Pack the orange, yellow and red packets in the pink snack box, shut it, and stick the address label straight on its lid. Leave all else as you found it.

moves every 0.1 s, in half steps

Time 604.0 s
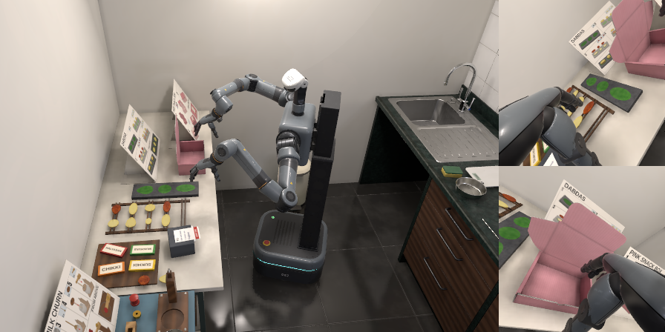C538 R455816728500600501402500520096t517487622i529606624m506607625r482607621e516773805 L462810626500600501598500479096t517513622i529394623m506393625r482393621e555812591

hold
R500506497500498503500t500506502i499494501m500494500r501494500
R498518493500492506500t500511502i499489501m500488500r501488500
R498532487500486508500t500512501i499488501m500488500r501488500
R496544483501482511500t500512500i499488500m500488500r501489500
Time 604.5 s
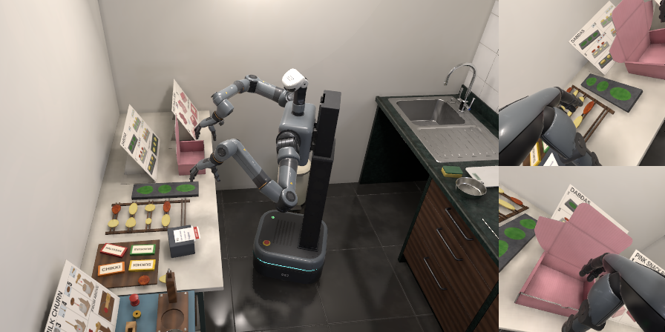C538 R454821726495600501401495513078t517499624i528594625m506595625r483594621e516775806 L462810626500600501598500479096t517513622i529394623m506393625r482393621e555812591

R497550479499480513500t500510500i499488500m500488500r501488500
R497554479499480513500t500511500i499489500m500488500r501488500
R497554479501478514500t500512500i499489500m500488500r501488500
R497552479501478514500t500511500i499488500m500488500r501488500
R498544482499482513500t500510500i499488500m500488500r501488500
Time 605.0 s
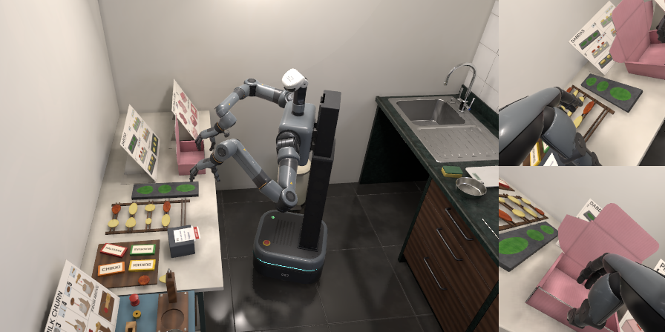C538 R453836720483599499402483493043t517516624i526575625m506576625r485575621e516782807 L462810626500600501598500479096t517513622i529394623m506393625r482393621e555812591

R498536487499486510500t500509500i499494500m500489500r501493500
R500520492499492507500t500509500i499494500m500495500r500494500
R500508497t500503499i500496499
R500500500500500500500t501516496i499488497m500495498
Rt500501500i500499500m500499500
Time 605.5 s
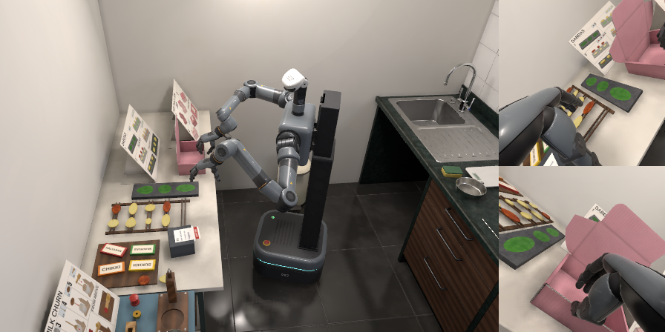C538 R453839718479598498403479488017t517531622i525562623m506566624r486568621e516784807 L462810626500600501598500479096t517513622i529394623m506393625r482393621e555812591

Rt501510498i500495499m500497499
R500506500t500498501i500503501m500500501
R501516501500498500500t499496501i500504501m500501501
R501528501
R503538503500498500500m500501500
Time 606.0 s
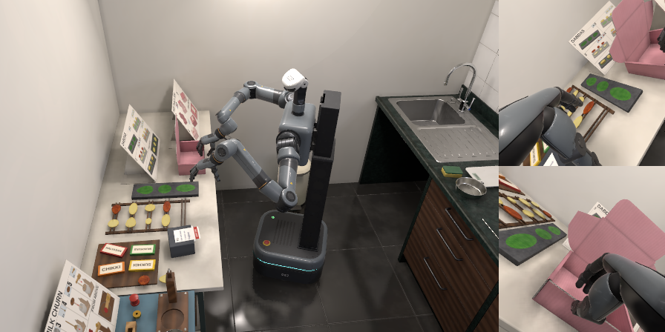C538 R453844719479598497403479487023t517527623i525567625m506567625r486568621e516786807 L462810626500600501598500479096t517513622i529394623m506393625r482393621e555812591

R504540501
R503532500
R501518501
hold
hold
Rt500501500i500499500m500499500r500499500
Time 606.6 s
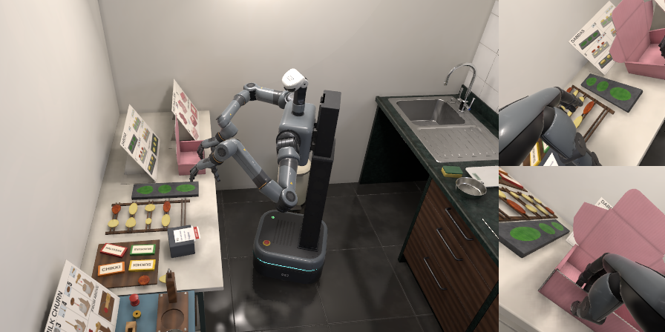C538 R453850719479598497403479487024t517527624i525567625m506567625r486568621e516789807 L462810626500600501598500479096t517513622i529394623m506393625r482393621e555812591

Rt500505500i499494500m500495500r500494500
hold
Rt500505500i499494500m500495500r501494500
Rt500504500i499494500m500495500r501494500
Rt500504500i499494500m500495500r501494500
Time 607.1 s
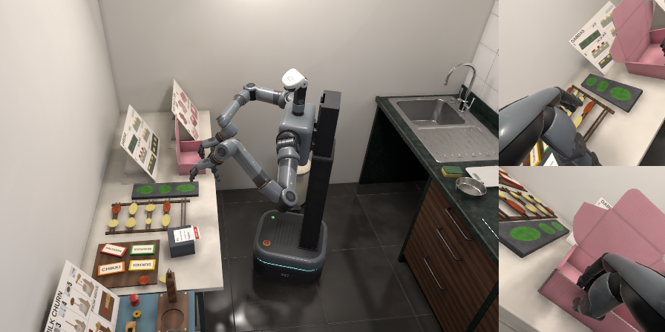C538 R453850719479598497403479487009t517533624i525559625m506560625r486559621e516789807 L462810626500600501598500479096t517513622i529394623m506393625r482393621e555812591

Rt500504500i499493500m500495500r501494500
Rt500504500i499493499m500495500r501494499
Rt500505500m500495500
Rt500501500i500498500m500498500r500499500
Rt501510496i499493497m500498498r500498499
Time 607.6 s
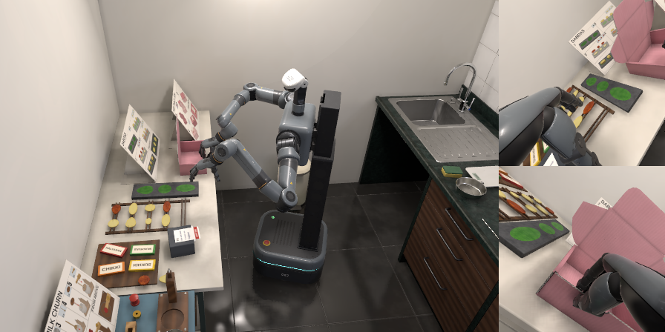C538 R453850719479598497403479487001t517536624i524553625m506554625r487554621e516789807 L462810626500600501598500479096t517513622i529394623m506393625r482393621e555812591

Rt502519492i499488495m500496497r500497499
Rt503525489i499485493m500494497r500496498
hold
Ri499485493m500494497r500496498
hold
hold
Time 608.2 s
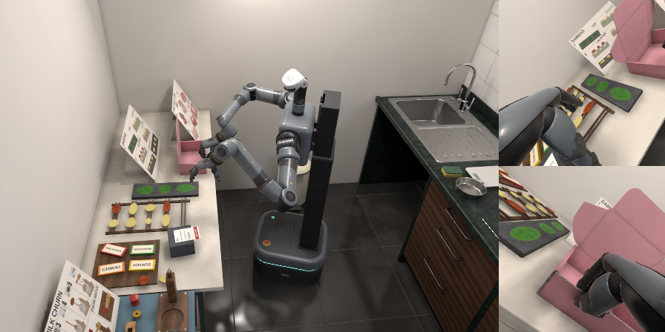C538 R453850719480598497403479487000t516538623i524552625m506553624r487553621e516789807 L462810626500600501598500479096t517513622i529394623m506393625r482393621e555812591

R501500490t504524490
R502500480
R504498469
R505498459
R505498456
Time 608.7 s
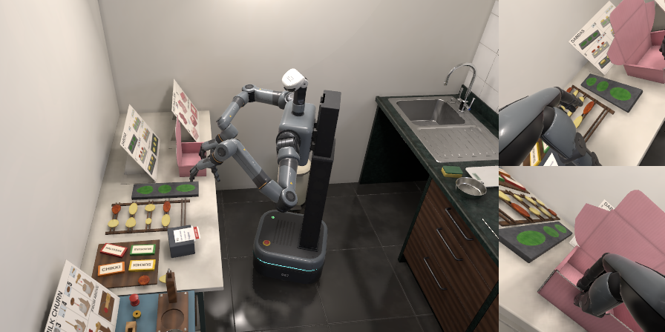C538 R454850713480598497403480487000t517539623i524552625m506553624r487553620e513790802 L462810626500600501598500479096t517513622i529394623m506393625r482393621e555812591

R505500456500502500500
R504500466
R503498476
R502498489
hold
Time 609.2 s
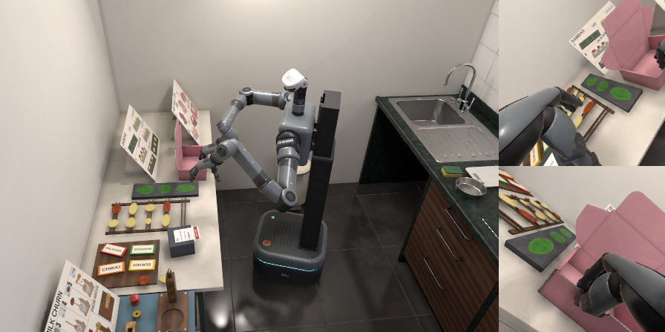C538 R455850704480598498403480488000t517539623i524553625m506553624r487552620e510790795 L462810626500600501598500479096t517513622i529394623m506393625r482393621e555812591

R500500500
Re501510501
hold
hold
R500498497500498500500
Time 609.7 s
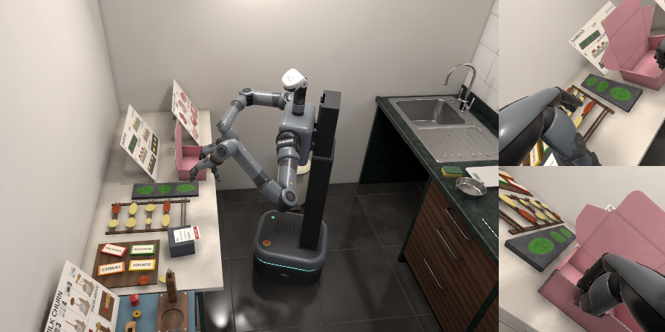C538 R455850704480598497403480488000t517539623i524553625m506553624r487552620e510792795 L462810626500600501598500479096t517513622i529394623m506393625r482393621e555812591

R501500493500494500500i499483493m500495498r500498499
R502500491500494500500
R501500493499494501500
R501498496
hold
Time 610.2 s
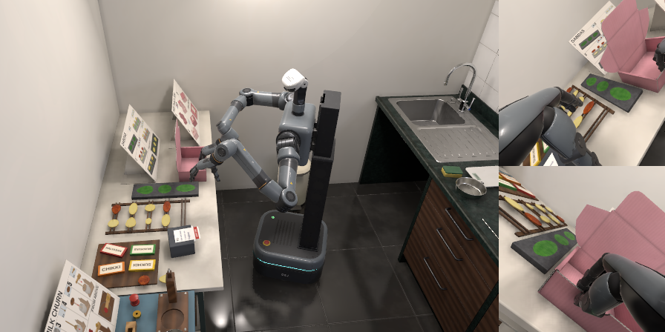C538 R455850703479598496404479483000t517539623i524553625m506553624r487552620e510792795 L462810626500600501598500479096t517513622i529394623m506393625r482393621e555812591

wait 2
Rt502512496i499491497m500497499r500499500
R500500500t500501500i500499500m500499500r500499500
Rt500499500i500501500m500501500r500501500
Rt500499500i500502500m500502500r500502500
Rt500499499i500502499m500503499r500503500
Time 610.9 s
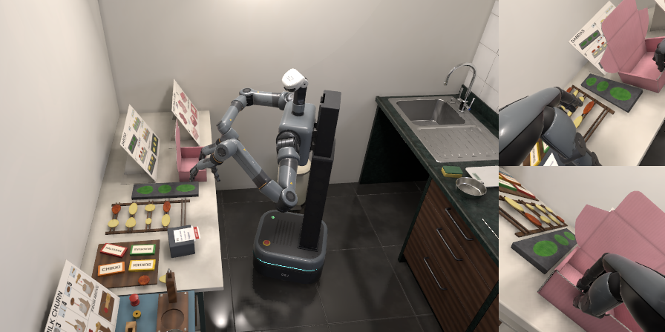C538 R455850703479598496404479483002t517536623i524555626m506554624r487554621e510792795 L462810626500600501598500479096t517513622i529394623m506393625r482393621e555812591

Rt500498499i500503499m500503499r500503500
Rt500491499i501512499m500509500r499509500
Rt500492501i501509500
Rt500496501m500506501
Rr500503500
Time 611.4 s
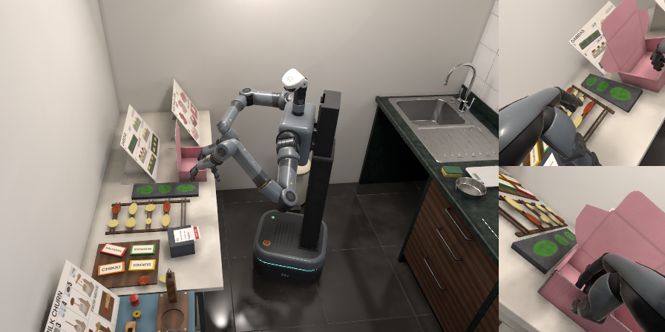C538 R455850703479598496404479483018t517529624i525564625m506564624r486564621e510792795 L462810626500600501598500479096t517513622i529394623m506393625r482393621e555812591

hold
hold
R500482500t500495500i500505500m500505500r500505500
R500462500t500489500i501510500m500511500r499511500
R502444507t500485500i501515500m500515500r499515500
R504438517501502499500t500483500i502517500m500517500r498517500
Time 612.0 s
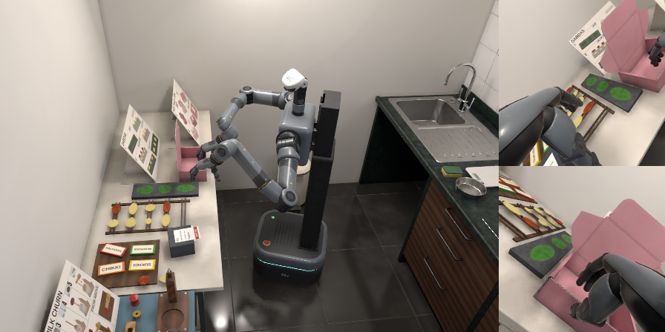C538 R455842703479598496404479483038t517520624i526574625m506574625r485575621e510788796 L462810626500600501598500479096t517513622i529394623m506393625r482393621e555812591

R504452544501508499500t500483500i502516500m500517500r499516500
R505476569501514499500m500511500
R508492587500516500500
R511500599500518497500
R513504603500518497500
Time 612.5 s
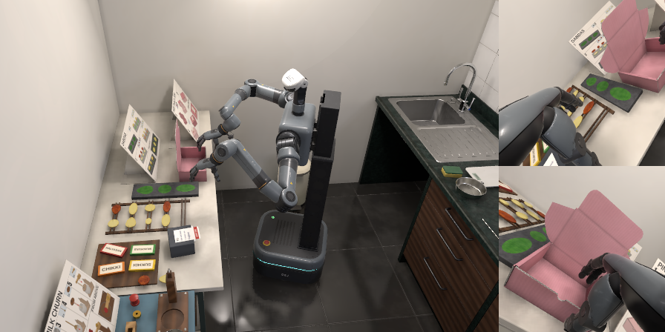C538 R457836722480598499402480495070t517503624i527590625m506590625r484590621e518783810 L462810626500600501598500479096t517513622i529394623m506393625r482393621e555812591

R511506601501518499500
R510506603501518499500
R510506603501520496500
R511504601501520496500
R510504597501518499500
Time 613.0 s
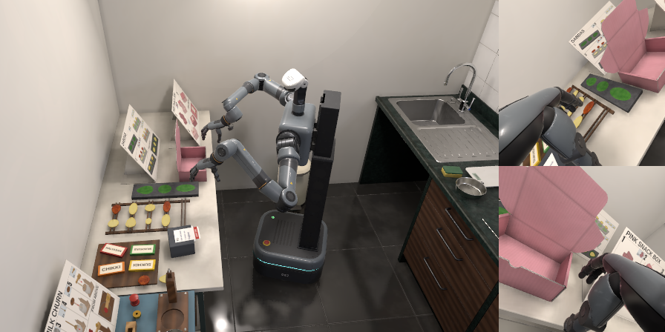C538 R460837751482598502402482513071t517503624i527590625m506590625r484590621e533780826 L462810626500600501598500479096t517513622i529394623m506393625r482393621e555812591

R507504579501514499500
R506502556501510499500
R503500527
R502500507500502500500
R500500500
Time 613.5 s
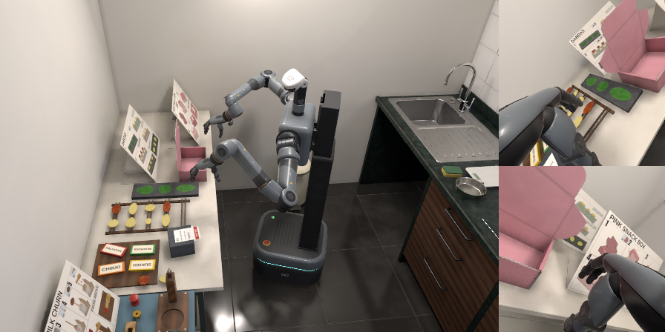C538 R461838763483598504404482521071t517503624i527590625m506590625r484590621e541778831 L462810626500600501598500479096t517513622i529394623m506393625r482393621e555812591

hold
L501498501
R500490500e500494500 L500490500e500490500
R500474500e500478500 L500474500e500474500
R500458500e500464500 L500458500e499460499
R500450500e500458500 L501450501e496456499
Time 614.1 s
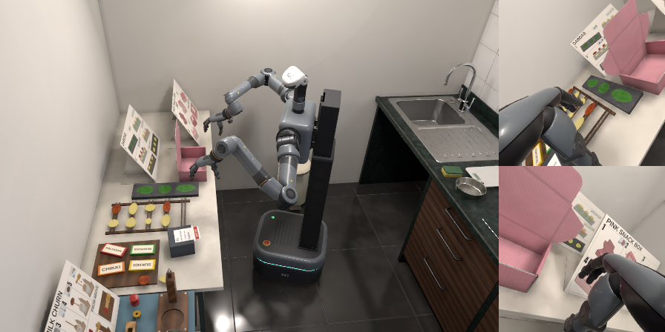C538 R461832763483598504404482521071t517503624i527590625m506590625r484590621e541774831 L462805626500600501598500479096t517513622i529394623m506393625r482393621e554807591

R501452501e500458500 L500452500e497458500
R500460500e500458500 L500458500e500458500
R500472500e499464499 L500470500e504464501
R500486500e499478499 L500486500e507480501
hold
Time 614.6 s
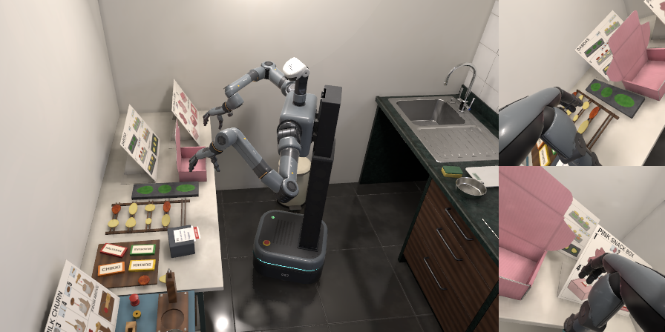C538 R461823763483598504404482521071t517503624i527590625m506590625r484590621e541764831 L462795626500600501598500479096t517513622i529394623m506393625r482393621e555797591

R500500500
hold
hold
hold
B500500503
B500500509
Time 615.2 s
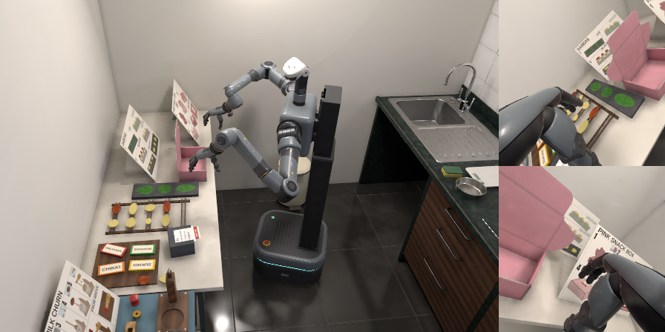C538 R461823763483598504404482520071t517503624i527590625m506590625r484590621e541764831 L462795626500600501598500479096t517513622i529394623m506393625r482393621e555797591

B500500517
B500500524
L503500497 B500500531
R500500497 B500500537
B500500542
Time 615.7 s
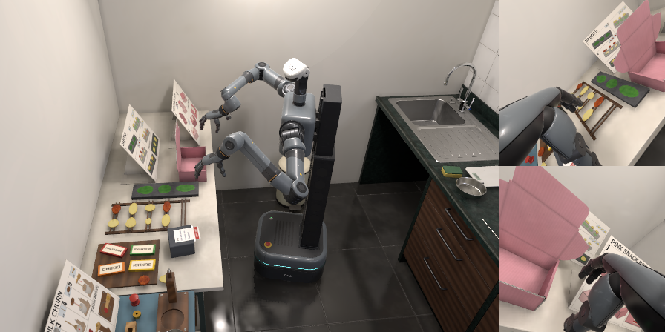C538 R456823750483598502402482511071t517503624i527590625m506590625r484590621e529764826 L471795614500600501599500488096t517513622i529394623m506393625r482393621e567797588

B500500547
B500500553
L501500499 B500500559
B500500564
B500500568
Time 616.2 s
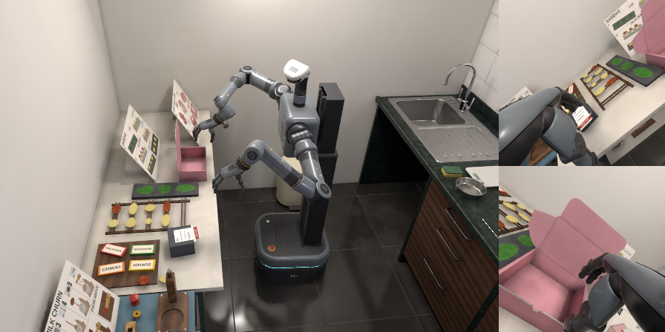C538 R451823726482598499402482493071t517503624i527590625m506590625r484590621e506764811 L491795594500600501600500507096t517513622i529394623m506393625r482393621e593797586

R501498499 L501498499 B500500572
B500500575
B500500579
R500500500 B500500581
B500500583
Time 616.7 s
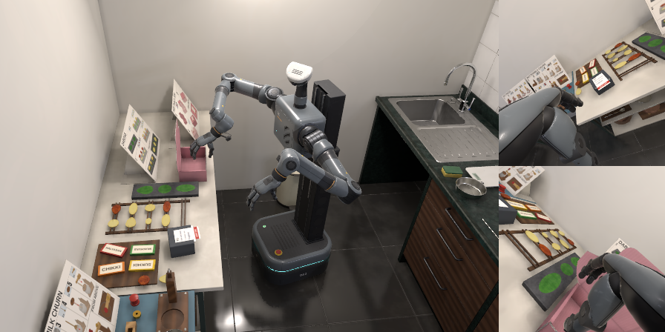C538 R453823682484598494409482463071t517503624i527590625m506590625r484590621e481764783 L532795570500600501593500537096t517513622i529394623m506393625r482393621e628797593

B500500584
R501500499 L501500501 B500500585
B500500585
B500500585
B500500583
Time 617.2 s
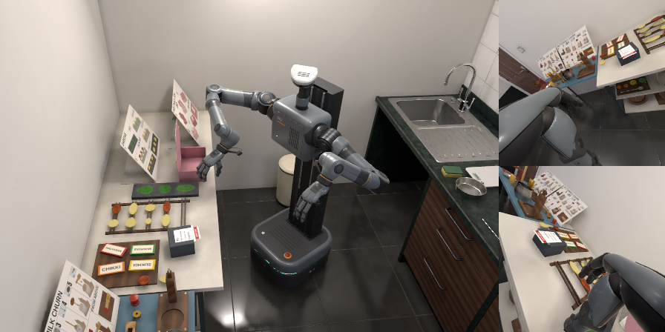C538 R467823645486598489423482439071t517503624i527590625m506590625r484590621e464764746 L574795559499600501578500562096t517513622i529394623m506393625r482393621e663797611

B500500581
B500500579
B500500577
B500500573
R499500501 B500500569
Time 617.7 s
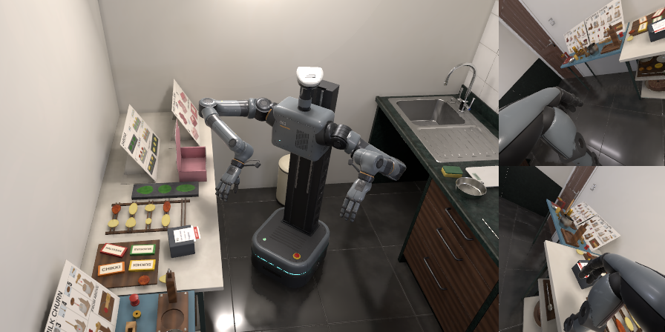C538 R495823609490598485447482417071t517503624i527590625m506590625r484590621e459764708 L624795563499600500554500584096t517513622i529394623m506393625r482393621e689797638

B500500565
B500500561
B500500555
R499498501 L499500499 B500500549
B500500543
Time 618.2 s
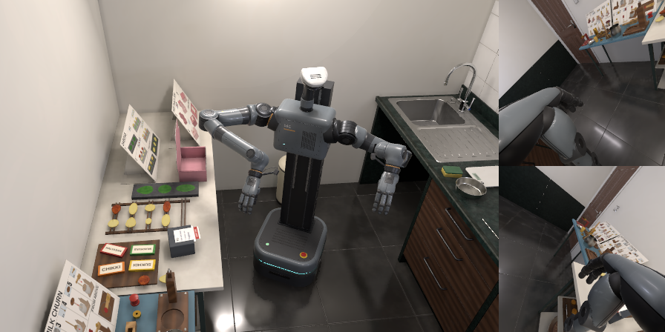C538 R519823591494598484467482407071t517503624i527590625m506590625r484590621e462764679 L656795575499600500534500594096t517513622i529394623m506393625r482393621e702797662

L497498500 B500500537
B500500531
R499500501 B500500524
B500500518
R497500500 L497500500 B500500511
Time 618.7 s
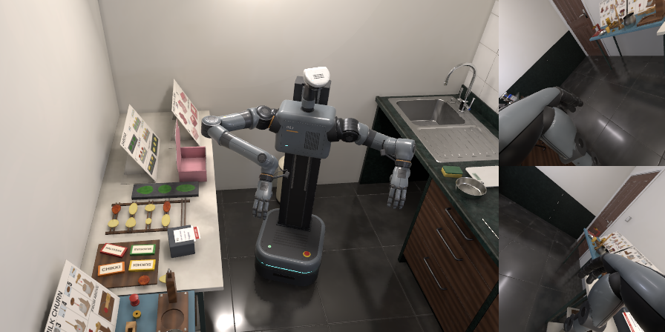C538 R532823585495598483477482404071t517503624i527590625m506590625r484590621e467764666 L670795582499600500524500597096t517513622i529394623m506393625r482393621e707797675

hold
L499500499 B505500500
B513500499
B522500499
B530500500
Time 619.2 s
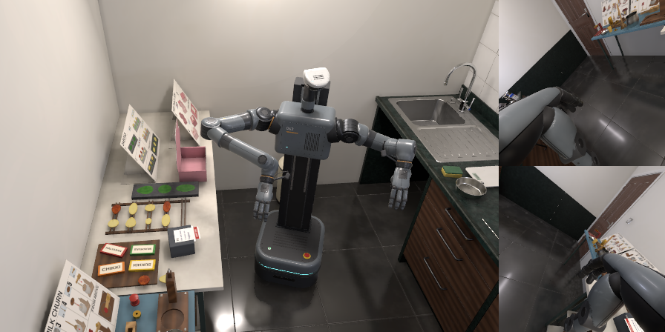C538 R532822580496598483478482404071t517503624i527590625m506590625r484590621e466764660 L670795579499600500523501597096t517513622i529394623m506393625r482393621e706797670

R498504496 B539500500
B546500500
B553500499
B558500499
B563500500
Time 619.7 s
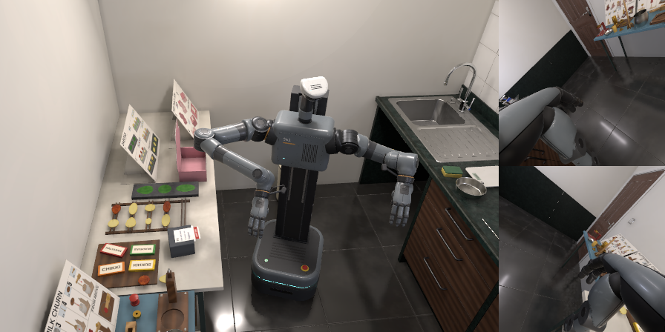C538 R526823554496598483478482404071t517503624i527590625m506590625r484590621e460764635 L664795553499600500523500597096t517513622i529394623m506393625r482393621e700797645

B566500500
B568500500
B569500500
B569500500
B567500500
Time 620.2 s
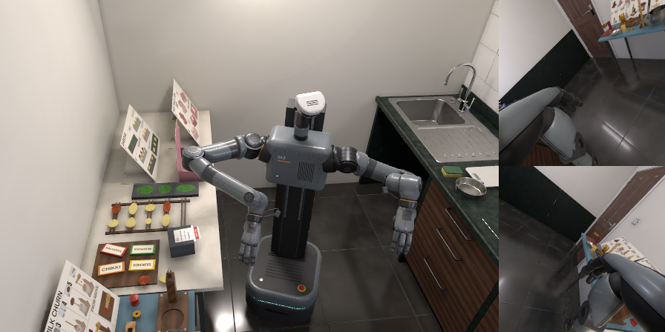C538 R518823517496598483478482404071t517503624i527590625m506590625r484590621e451764599 L655795516499600500523500597096t517513622i529394623m506393625r482393621e692797608

B564500499
B560500499
L500498503 B555500500
B549500500
B542500500
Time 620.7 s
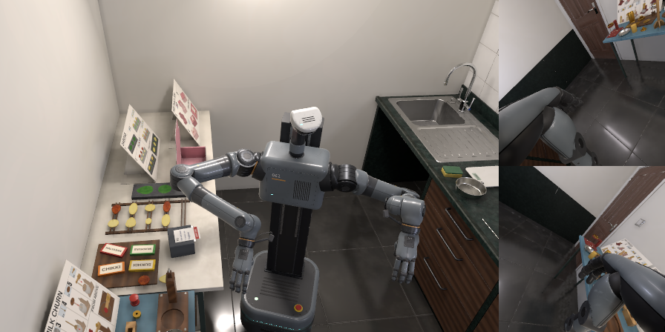C538 R511823489496598483478483404071t517503624i527590625m506590625r484590621e444764568 L648795487499600500523500597096t517513622i529394623m506393625r482393621e684797577

B534500500
B525500500
B517500500
hold
hold
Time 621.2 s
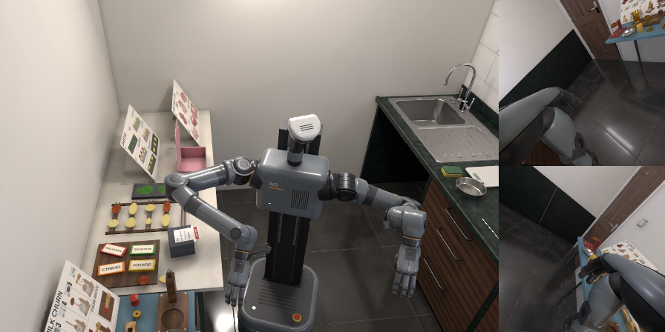C538 R507823474496598483478483404071t517503624i527590625m506590625r484590621e441764556 L645795473499600500523500597096t517513622i529394623m506393625r482393621e682797565

hold
hold
hold
hold
hold
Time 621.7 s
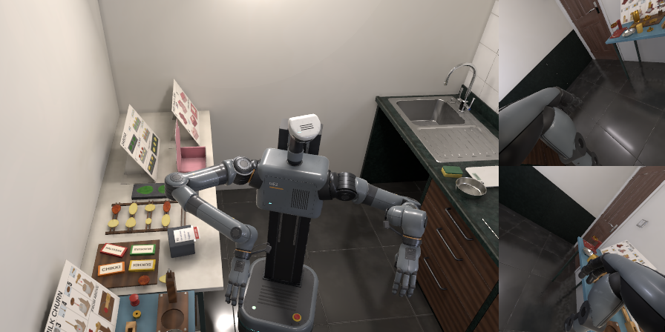C538 R507823475496598483478482404071t517503624i527590625m506590625r484590621e441764556 L645795473499600500523500597096t517513622i529394623m506393625r482393621e682797565

hold
hold
R504502501501500496500
R512504505502502489500
R519508509503506481500
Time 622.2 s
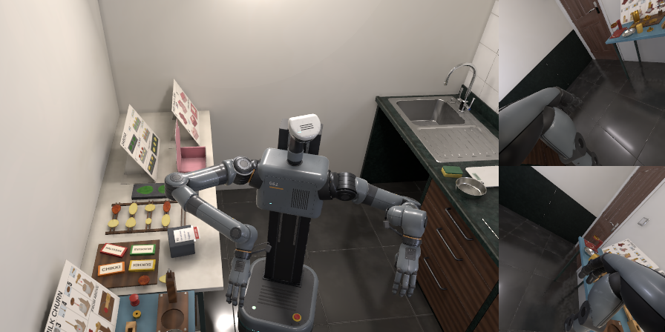C538 R509823475499599484477484404071t517503624i527590625m506590625r484590621e441765556 L645795474499600500523500597096t517513622i529394623m506393625r482393621e682797565

R529510513506510473500
R539510516508512464500e500504500
R548508519510514456500e497506503
R554506521514520445500e496512507
R561502525516524437500e495514509
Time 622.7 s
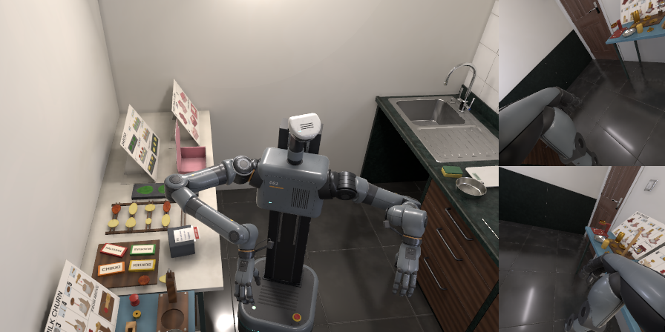C538 R521826480534594491461505408071t517503624i527590625m506590625r484590621e440767557 L645795474499600500523500597096t517513622i529394623m506393625r482393621e682797565

R564494525522530431500e495520509
R565482523527536425500e495518509
R565476523532540419500e496520510
R562464518536544414500e492522515
R554454511545550411500e492522515
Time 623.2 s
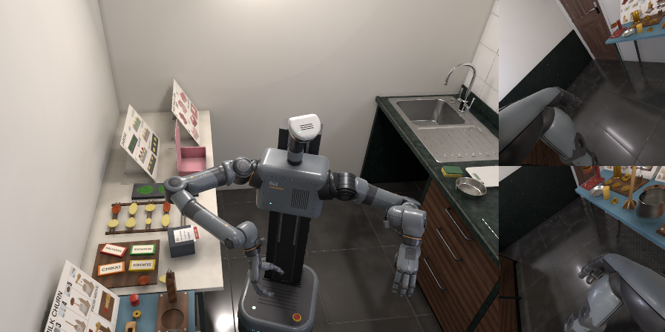C538 R541819487585551489456560434071t517503624i527590625m506590625r484590621e439773559 L645795474499600500523500597096t517513622i529394623m506393625r482393621e682797565

R545446503552554407500e495526514
R531438493558558402500e497526516
R518436483565560400500e495528517
R503434473571560397500e495530517
R489430461575562390500e495530517
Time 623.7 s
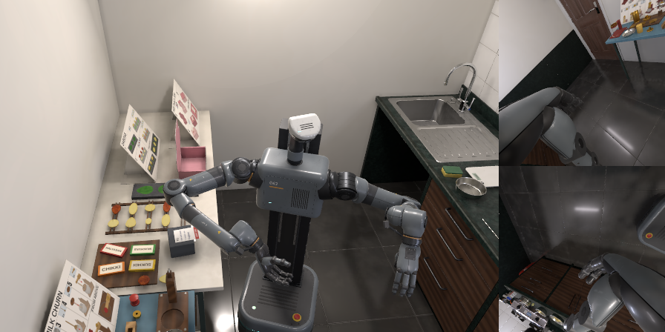C538 R549800483583486447515599498071t517503624i527590625m506590625r484590621e438779563 L645795474499600500523500597096t517513622i529394623m506393625r482393621e682797566

R475424450577562381500e497530516
R463414443574560373500
R450410436567556372500
R439414440554552379500
R430432446546550388500
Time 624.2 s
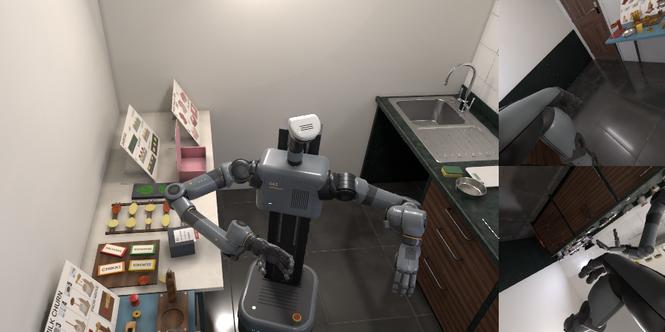C538 R535777465514483402598517511071t517503624i527590625m506590625r483590621e438787565 L645795474499600500523500597096t517513622i529394623m506393625r482393621e682797565

R425454452544550397500
R421480459546548404500e512530492
R420504469546548410500e514534494
R427530480545548417500e512530492
R436546491547546424500
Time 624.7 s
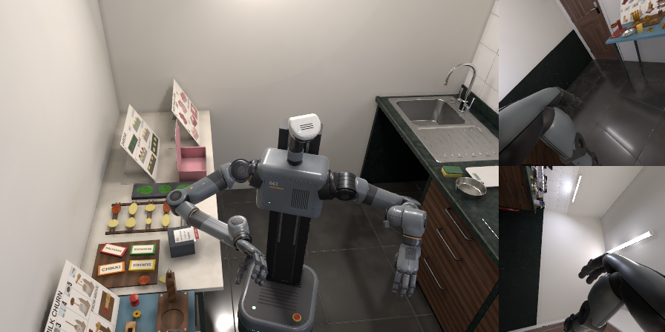C538 R513776454476537410569442457071t517503624i527590625m506590625r483590621e441793563 L645795474499600500523500597096t517513622i529394623m506393625r482393621e682797565

R446558503547542432500
R457564512545540441500
R467566522544540448500e511518494
R476564530543536455500e508512494
R483560533541532464500e508512494
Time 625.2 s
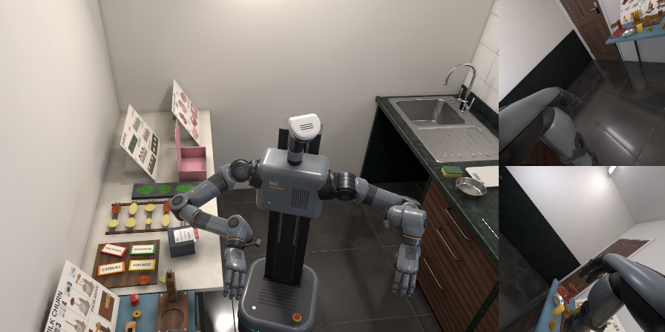C538 R502795459482582446512448416071t517503624i527590625m506590625r483590621e443799562 L645795474499600500523500597096t517513622i529394623m506393625r482393621e682797565

R491554535537528471500e508512494
R493546534533524476500e507510495
R495540533529522480500e505510497
R497530530523518486500e505508497
R500522524519512490500e504504496
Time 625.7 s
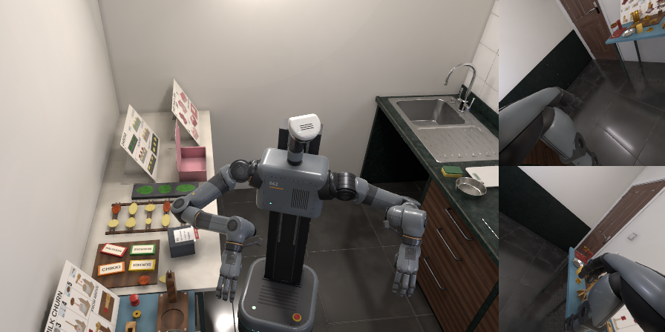C538 R500807468492596474484473405071t517503624i527590625m506590625r483590621e445802562 L645795474499600500523500597096t517513622i529394623m506393625r482393621e682797565

R501516517514508494500
R501508511507504495500
R500502506504502498500
hold
R499500499500500500500
